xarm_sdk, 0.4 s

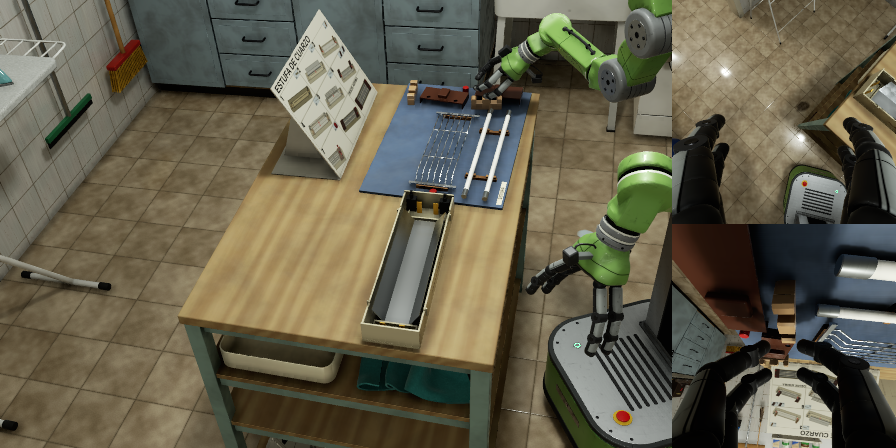R 254 -597 80, 60 -39 -70, 45 89 -10, 29, tips 18 -22 147, 18 22 147, -18 23 147, -18 -23 147. L 504 399 274, 43 8 -90, 21 -98 1, 126, tips 18 74 147, 18 -74 147, -18 -74 147, -18 74 147. Base. Camera 973 1167 1246, -11 -75 -65, -97 23 -10
right.set_servo_cartesian([253.6, -596.6, 79.5, -172.0, 45.2, 158.5])
right.set_gripper_position(192)
right.move_thumb(18.5, -22.2, 146.5)
right.move_index(18.4, 22.4, 146.5)
right.move_middle(-18.4, 22.5, 146.5)
right.move_ring(-18.4, -22.6, 146.7)
left.set_servo_cartesian([504.4, 398.7, 274.0, 179.1, -26.1, 12.7])
left.set_gripper_position(850)
left.move_thumb(18.4, 74.0, 146.6)
left.move_index(18.4, -74.1, 146.5)
left.move_middle(-18.4, -74.1, 146.5)
left.move_ring(-18.4, 74.1, 146.5)
base.move(0.0, 0.0, 0.0)

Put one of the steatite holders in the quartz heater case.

right.set_servo_cartesian([254.1, -595.4, 56.8, -171.8, 44.9, 157.9])
right.set_gripper_position(126)
right.move_thumb(18.4, -17.2, 146.5)
right.move_index(18.4, 17.4, 146.5)
right.move_middle(-18.4, 17.5, 146.5)
right.move_ring(-18.4, -17.6, 146.7)
left.set_servo_cartesian([504.3, 398.9, 274.0, 179.1, -26.1, 12.7])
base.move(0.0, 0.1, 0.0)
